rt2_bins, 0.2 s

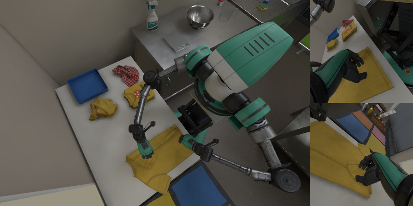R 534 34 919, 2 -1 -100, 0 100 -1, 27, tips 15 26 125, 21 67 125, 4 68 126, -12 69 122, -28 70 109. L 292 134 923, -1 -1 -100, -1 100 -1, 27, tips 15 -26 124, 21 -68 126, 4 -68 125, -12 -68 122, -27 -70 109. Base. Camera 619 155 1916, -28 -34 -90, -83 55 5

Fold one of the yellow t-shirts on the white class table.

0 109 129 131 129 128 130 182 128 128 128 128 128 128 128 128 128 128 128 128 128 128 128 142 152 131 129 127 130 182 128 128 128 128 128 128 128 128 128 128 128 128 128 128 128 128 128 128
